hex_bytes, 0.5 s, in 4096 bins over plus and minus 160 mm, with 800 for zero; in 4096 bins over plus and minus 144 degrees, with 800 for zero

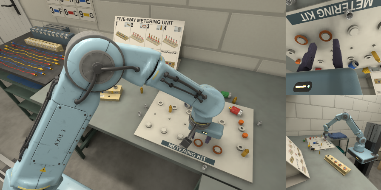R 163 539 319, 0 100 1, -91 0 42, 40. Base. Camera 599, -4 70 71, 100 5 0

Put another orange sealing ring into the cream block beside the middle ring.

8037E984380080080070C800800800
